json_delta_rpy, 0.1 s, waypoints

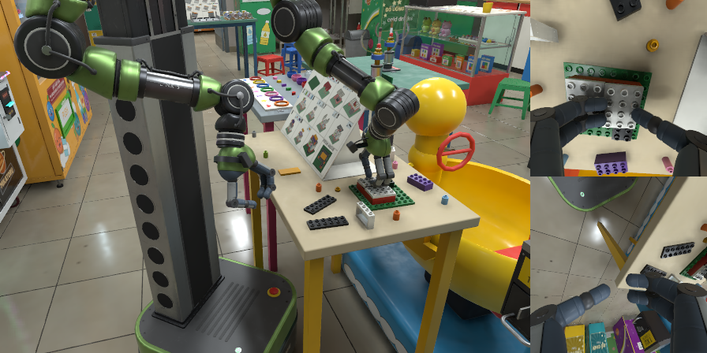R 260 -152 84, 40 15 -90, 28 92 28, 19, tips 0 -19 130, 12 17 131, -12 17 131. L 457 131 35, 0 -1 -100, -63 78 -1, 29, tips 0 25 130, 12 -21 130, -12 -22 130. Base. Camera 605 -820 542, -39 80 -46, 90 43 -3

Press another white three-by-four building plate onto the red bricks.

{"right": {"position": {"x": 0.0, "y": 0.0, "z": -0.2}, "rotation": {"roll": -0.1, "pitch": 0.0, "yaw": 0.0}, "grip": 0.14, "thumb": {"thumb_x": 0.0, "thumb_y": 0.4, "thumb_z": -0.1}, "index": {"index_x": 0.0, "index_y": -0.1, "index_z": 0.1}, "middle": {"middle_x": 0.0, "middle_y": -0.1, "middle_z": 0.1}}, "left": {"position": {"x": 1.6, "y": 0.4, "z": 0.4}, "rotation": {"roll": 0.4, "pitch": 0.4, "yaw": -0.2}, "grip": 0.11, "thumb": {"thumb_x": 0.0, "thumb_y": -10.0, "thumb_z": -5.0}, "index": {"index_x": 0.0, "index_y": 6.0, "index_z": -2.0}, "middle": {"middle_x": 0.0, "middle_y": 8.5, "middle_z": -3.9}}, "base": {"forward": 0.2, "left": -0.1, "turn_left": 0.0}}
